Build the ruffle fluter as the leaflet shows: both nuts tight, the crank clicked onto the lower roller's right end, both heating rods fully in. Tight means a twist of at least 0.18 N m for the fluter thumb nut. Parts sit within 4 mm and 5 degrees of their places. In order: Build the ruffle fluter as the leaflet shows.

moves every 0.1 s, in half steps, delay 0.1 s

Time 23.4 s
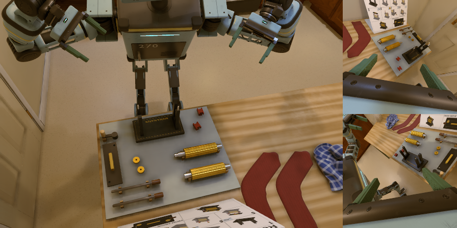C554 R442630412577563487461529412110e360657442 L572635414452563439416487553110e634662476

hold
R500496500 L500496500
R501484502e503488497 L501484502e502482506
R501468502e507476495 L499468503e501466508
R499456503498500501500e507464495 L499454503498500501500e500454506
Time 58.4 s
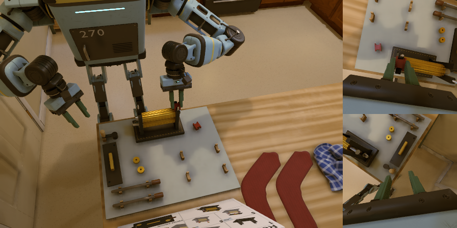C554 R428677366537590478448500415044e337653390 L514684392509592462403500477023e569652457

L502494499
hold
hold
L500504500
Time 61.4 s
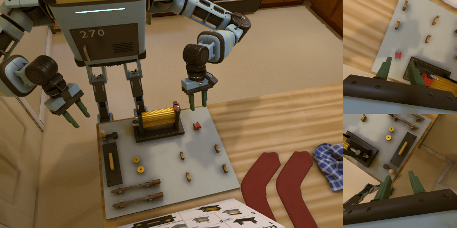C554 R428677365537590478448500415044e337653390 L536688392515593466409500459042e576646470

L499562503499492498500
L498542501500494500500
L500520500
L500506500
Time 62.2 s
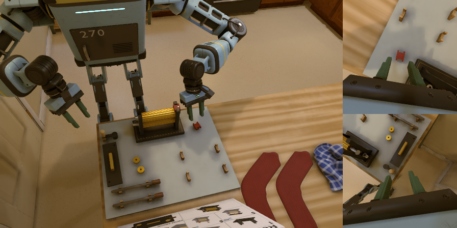C554 R428677365537590478448500415044e337653390 L536703392517593467412500453042e574652471

L506538487
L506538487
L505534490
L505528490
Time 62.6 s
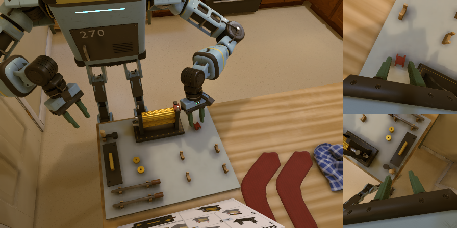C554 R428677365537590478448500415044e337653390 L537711390517593468412500453042e572655471

L504516494
L501508497
hold
hold
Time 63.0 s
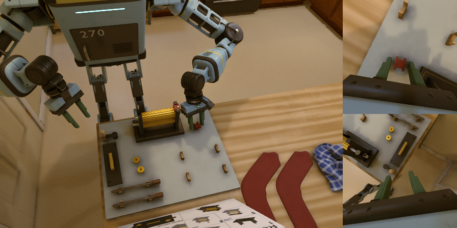C554 R428677365537590478448500415044e337653390 L538714388517593467412500453042e571656470

L500500500500500500460
L500500500500500500460
L500500500500500500466
hold
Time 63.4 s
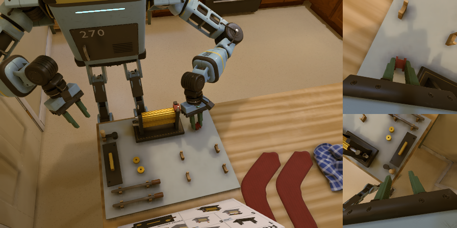C554 R428677365537590478448500415044e337653390 L538714388517593467412500453023e571656470

hold
hold
L500484500
L500468500
L496454500
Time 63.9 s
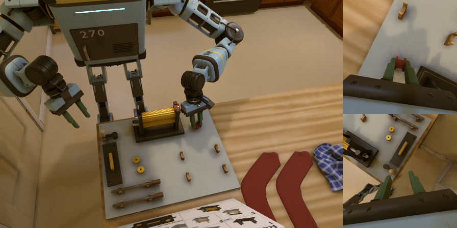C554 R428677365537590478448500415044e337653390 L538712388517593467412500453023e571656470

L490444502500502500500
L482428503500504500500e508474486
L474414504500506500500
L468406506500508500500
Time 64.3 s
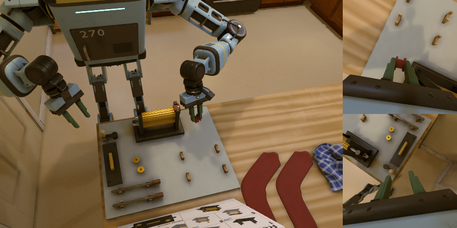C554 R428677365537590477448500415044e337653390 L535698389517593467411500455023e573652468

L464404506503508501500
L458402503502508499500
L449408501500510500500e491480443
L432420496500510500500e487466428
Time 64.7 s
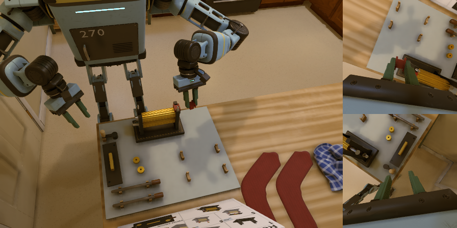C554 R428677365537590478448500415044e337653390 L526677390515593466408500461023e573648461

L416440494500510500500e480454416
L405466488500510500500e470452413
L397490482501510502500e460456413
L396510480501510502500e452458416
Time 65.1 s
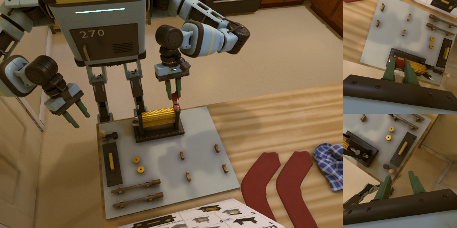C554 R428677365537590477448500415044e337653390 L508666388512593465405500468023e568639444

L398524482500510500500e447464420
L405526481500508500500e440484429
L414524482500506500500e438506440
L433522488500506500500e449514458
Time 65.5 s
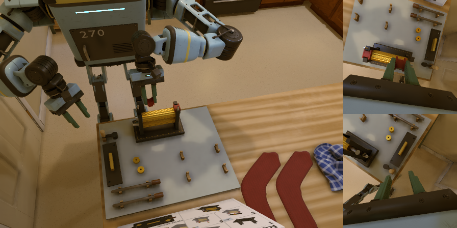C554 R428677365537590477448500415044e337653390 L486671384510593464403501474023e556632426

L454516492e463512471
L477506496499502503500
L491502499
hold
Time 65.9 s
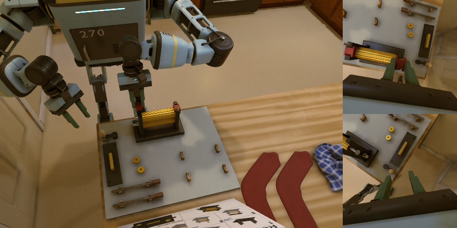C554 R428677365537590478448500415044e337653390 L478674383509593464403500476023e547634419

hold
L502510499
L502520499499500498500
L502524499497500499500
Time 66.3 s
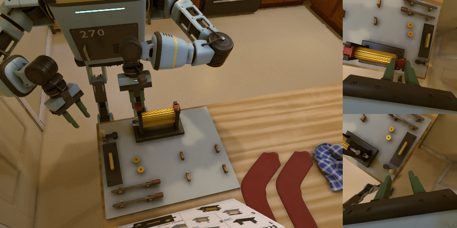C554 R428677365537590478448500415044e337653390 L478676383509593464403500477023e547635420

L500524500
L501522502
L500518500
L500518500
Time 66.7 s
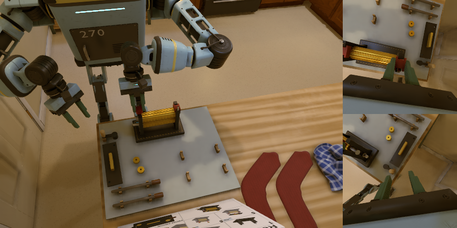C554 R428677365537590478448500415044e337653390 L478680383509592463403500477023e547638421

L500520500
L500522500
L500520500
L500518500
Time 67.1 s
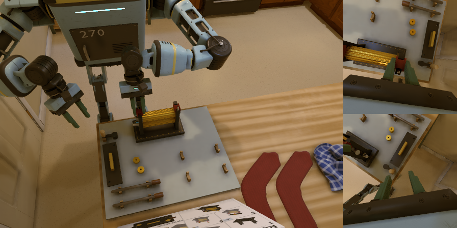C554 R428677365537590478448500415044e337653390 L478685383509592463403500477023e547640421

L500514500
hold
hold
hold
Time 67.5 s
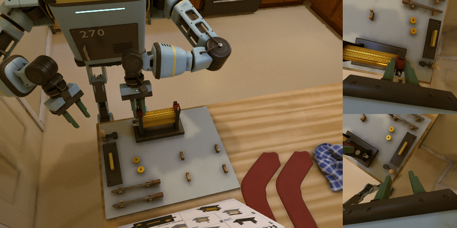C554 R428677365537590478448500415044e337653390 L478687383509593463403500477023e547642422

R512512491500510500488 L500500500500500500510
R523526482500522500500 L500498500
R534538478500530500500 L502484499
R539540472500536500500 L506464498500502500521
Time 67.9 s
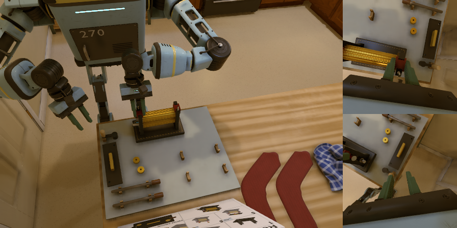C554 R432681363534590474439500421032e340655389 L478687383509593463403500477023e547642422

R539542472500538500500 L521450494500508500500
R539544472500536500500 L540446493498514501500
R539544474500536500500 L565450496498520501500
R539544472498538501500 L587460503500524500500e580462574
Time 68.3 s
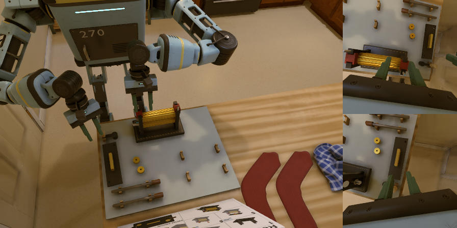C554 R440691357526591466419501441032e352661388 L484676381506592462401500484044e552636424

R539542472498538501500 L598480514498526501500e585472596
R539542474500536500500 L603498522498526501500e580484613
R533536479500530500500 L603508527500526500500e568488619
R525526482498524501500 L602508525498526501500e553484621
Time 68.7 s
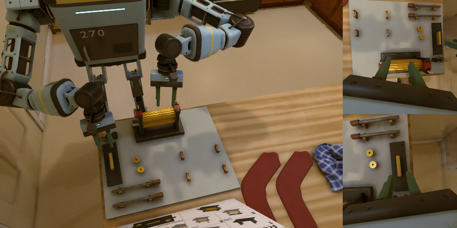C554 R448701351515591461406500465032e366667388 L506673385498592461400499503044e570630444

R513516490498514501500 L602510525498526501500
L603510527498526501500
L603506527497524499500
L601508527499524498500
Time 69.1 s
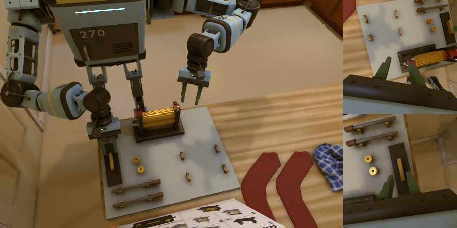C554 R451703349511591459404499473032e372668388 L528675390490591461403499523044e580627470

L603508527500526500500
L602508525498526501500
L597508524498524501500
L591508525499524498500
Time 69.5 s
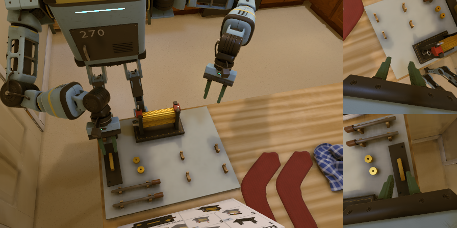C554 R451703349511591459404499473032e371668388 L550677396482591463409499540044e581622489

L574506518499520498500
L553504514500514500500
L527502509
L508500503500502500500
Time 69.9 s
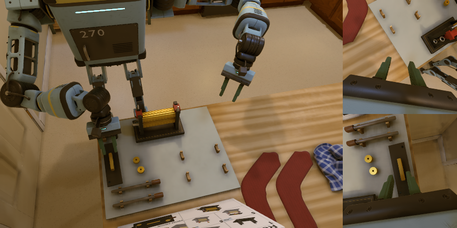C554 R451703349511591459404499473032e371668388 L565678400478591465414499552044e581620495

L500500500
hold
R499502498
R499516492502500499500
R499530486
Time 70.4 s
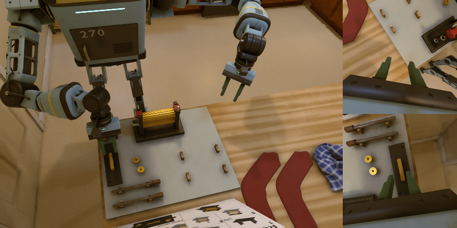C554 R450704349511591459404500473032e371668388 L565678400478591465415499552044e581620496

R500536483
R502536482502500499500
R505534485
R504528488
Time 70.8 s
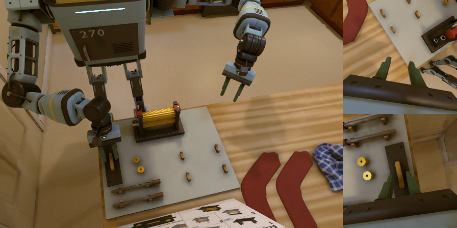C554 R450712345511591461404500473032e372669389 L565678400478591465415499552044e581620496

R503518492
R500508496
hold
hold
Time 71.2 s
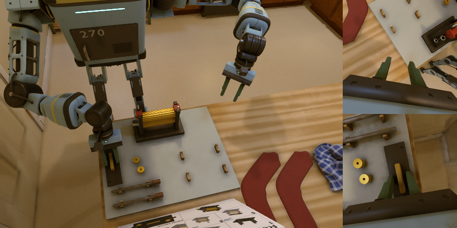C554 R451715344511591461404500473032e373670390 L565678400478591465415499552044e581620496

R500500500500500500468
hold
hold
hold
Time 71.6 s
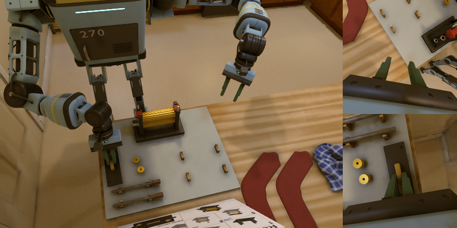C554 R451715344511591461404500473012e373670390 L565678400478591465415499552044e581620496

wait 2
R500486500
R503468501
R508450503498494501500
R513444512500486500500
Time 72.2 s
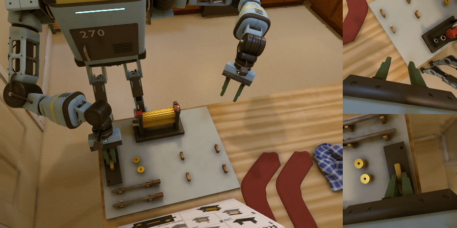C554 R451712343511591461404500473012e373669389 L565678400478591465415499552044e581620496

R520442518500476500500
R527442524499468498500
R531442529499464498500
R531444529500462500500
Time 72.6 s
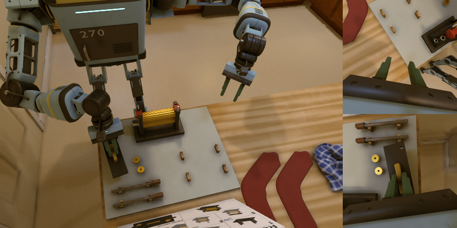C554 R455700347518591463410501457012e373665386 L565678400478591465415499552044e581620496

R531442529498462501500
R531444529500464500500
R531444529500464500500 L500500500
R531446529500464500500
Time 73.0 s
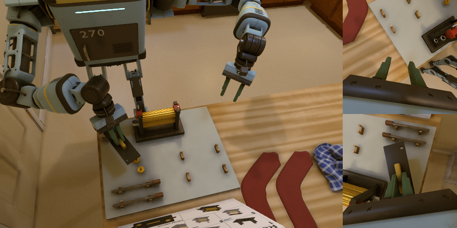C554 R462689353528591470425501434012e375659383 L565678400478591465415499552044e581620496

R531450531500464500500
R533456534500464500500
R533460534499464498500
R533466536499464498500
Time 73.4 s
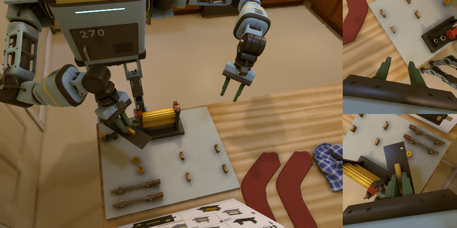C554 R469678360535591479446501416012e379654380 L565678400478591465415499552044e581620496

R536470537500464500500
R539476539500464500500
R542480542500464500500
R540486542500464500500
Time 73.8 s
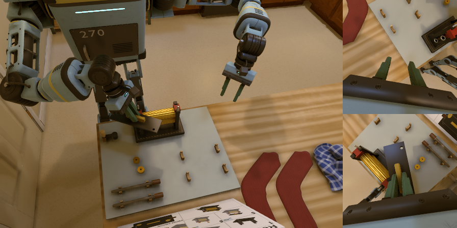C554 R478672368540591489472501404012e385650379 L565678400478591465415499552044e581620496

R541490544499464498500
R543494545499464498500
R545500549499464498500
R544504547499466498500
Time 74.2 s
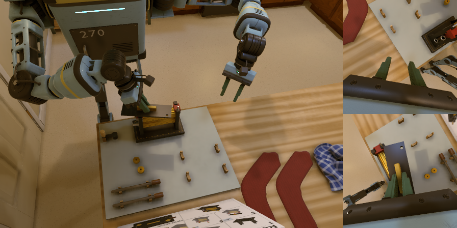C554 R487670377542591500499501400012e393648379 L565678400478591465415499552044e581620496

R538506541500472500500
R529504530500478500500
R515502518499488498500
R504498505499496498500
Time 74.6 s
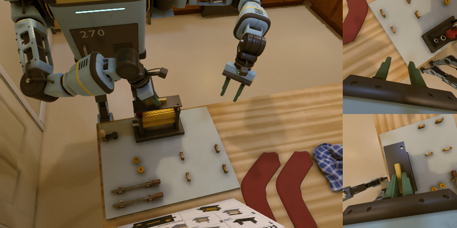C554 R496672386541591510521501402012e401647381 L565678400478591465415499552044e581620496

hold
hold
R497506499
R496514500
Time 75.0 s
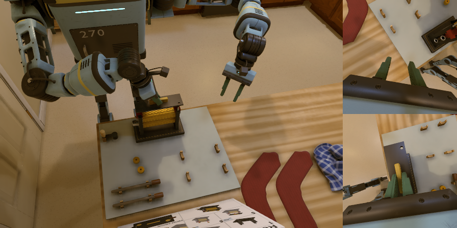C554 R496672387542590510523500403012e401647382 L565678400478591465415499552044e581620496

R496516500
R498512501
R500514500
R500514500
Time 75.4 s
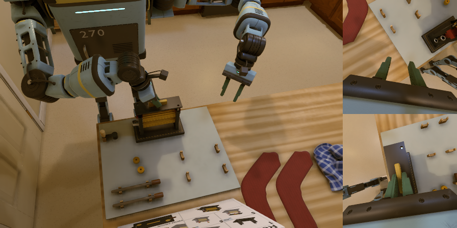C554 R496676386542590510523500403012e400649382 L565678400478591465415499552044e581620496

R500514500
R500514500
R498514501
R498510501
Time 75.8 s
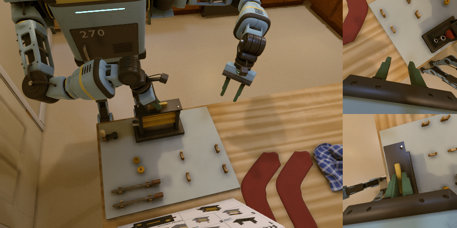C554 R496679386542590510523500403012e400651383 L565678400478591465415499552044e581620496

hold
hold
R500498500500500500500
hold
hold
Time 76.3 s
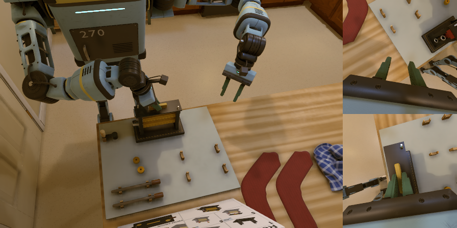C554 R496681387541590510523501403012e400652383 L565678400478591465415499552044e581620496

hold
R500500500500500500510
hold
R500500500
R500490500
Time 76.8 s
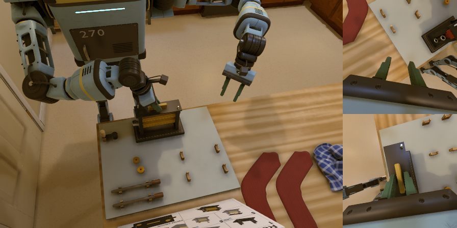C554 R496680387541590510523501403022e400652383 L565678400478591465415499552044e581620496

R499478498500500500522
R490464487500506500500
R481458473500516500500
R473454457500526500500
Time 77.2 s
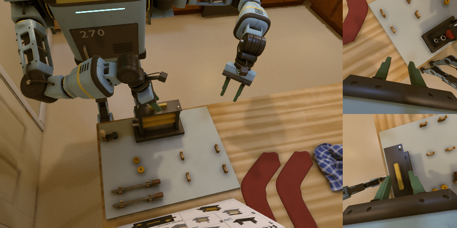C554 R495675385542590509519501402044e400649382 L565678400478591465415499552044e581620496

R466456447500530500500
R465466443500534500500
R466480445500534500500
R468502450500534500500
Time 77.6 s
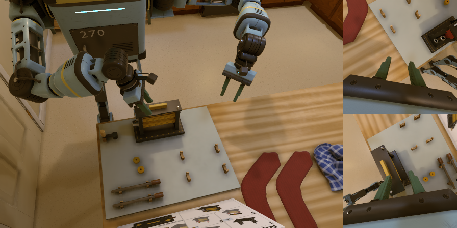C554 R487667373543590499496501400044e394645378 L565678400478591465415499552044e581620496

R473522457499534498500
R477546462499534498500
R477562464500534500500
R479570467500534500500
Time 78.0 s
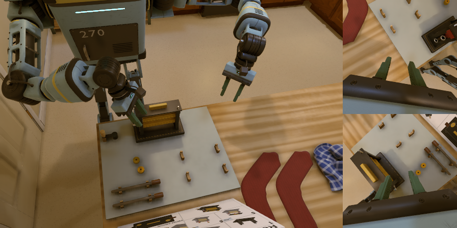C554 R481673364542590488471501404044e387648378 L565678400478591465415499552044e581620496

R479574467498534501500
R479574467497534499500
R479574469499534498500
R479572469500534500500
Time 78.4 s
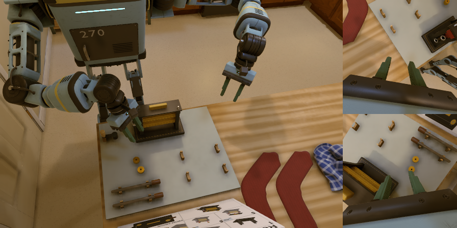C554 R476689357537590477447500415044e383656381 L565678400478591465415499552044e581620496

R479568469500532500500
R484556476499526498500
R486544482500520500500
R494524490500512500500
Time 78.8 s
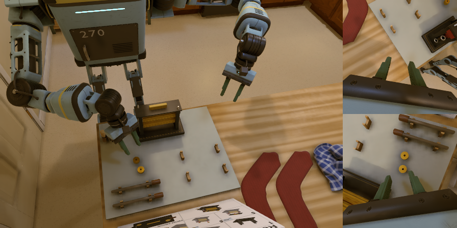C554 R472703351531590470430501429044e381663385 L565678400478591465415499552044e581620496

R499508496
hold
hold
R503514497
R507528491
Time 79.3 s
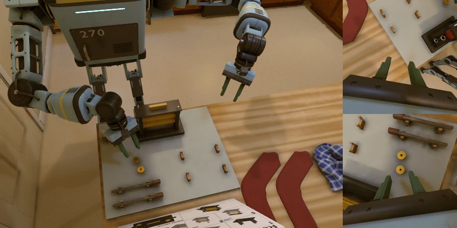C554 R471705350530590469427501431044e381664386 L565678400478591465415499552044e581620496

R510536487
R512536487
R511534489
R509526490
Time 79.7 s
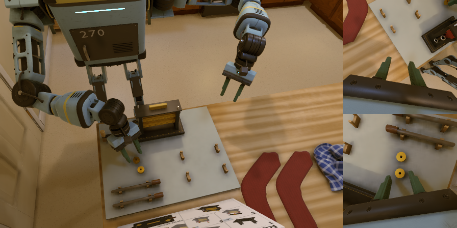C554 R473712348530590469427501431044e384666387 L565678400478591465415499552044e581620496

R506516493
R503508497
hold
hold
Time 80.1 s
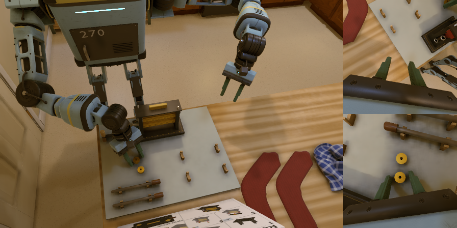C554 R475717347530590469427501431044e386666388 L565678400478591465415499552044e581620496

R500498500500500500460
R500500500500500500460
R500500500500500500460
hold
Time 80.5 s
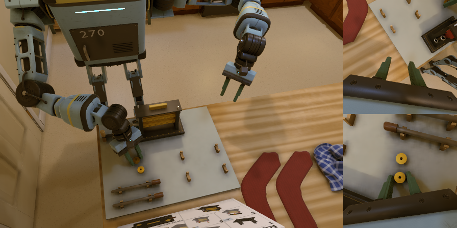C554 R475716347530590469427500431026e386666388 L565678400478591465415499552044e581620496

hold
hold
R500486500
R501470502
R500458504
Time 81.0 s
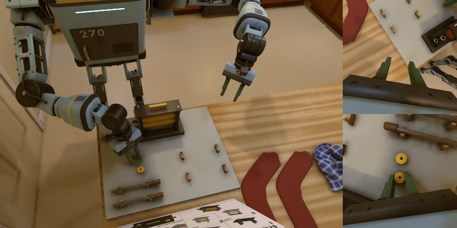C554 R475716347530590469427500431025e385666387 L565678400478591465415499552044e581620496

R500452511500498500500
R501440523500494500500
R501428536500490500500
R500418545501488502500
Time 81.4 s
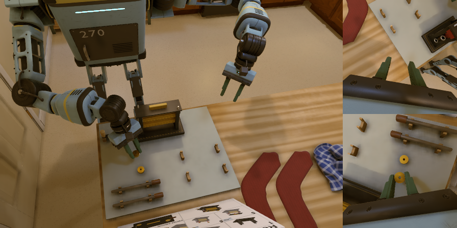C554 R475705349531590469429501430025e384663385 L565678400478591465415499552044e581620496

R501414551501488502500
R502416555500488500500
R502422561500486500500
R503434574501486502500
